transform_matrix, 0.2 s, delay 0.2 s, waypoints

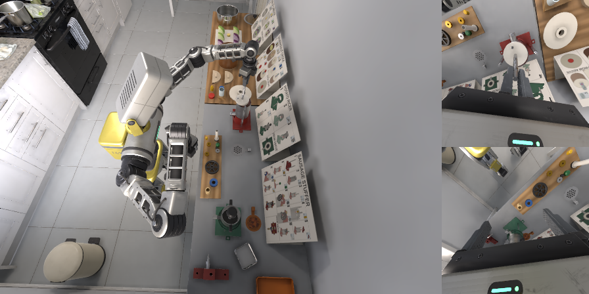R 261 -119 380, 0 0 -100, 50 87 1, 110. L 527 383 348, 0 -1 -100, 52 85 -1, 11. Base. Camera 396 -484 1161, 1 48 -88, 100 4 3
right matrix: -0.866 0.499 0.002 0.261 0.499 0.866 0.005 -0.119 0.001 0.005 -1.000 0.380; gripper: 0.110
left matrix: -0.853 0.521 -0.002 0.527 0.521 0.853 -0.014 0.383 -0.005 -0.013 -1.000 0.348; gripper: 0.011
base: 0.000 0.000 0.000

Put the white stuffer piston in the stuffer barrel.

right matrix: -0.866 0.499 0.002 0.260 0.499 0.866 0.005 -0.120 0.001 0.005 -1.000 0.380
left matrix: -0.854 0.521 0.004 0.536 0.521 0.854 -0.011 0.381 -0.009 -0.007 -1.000 0.349; gripper: 0.000
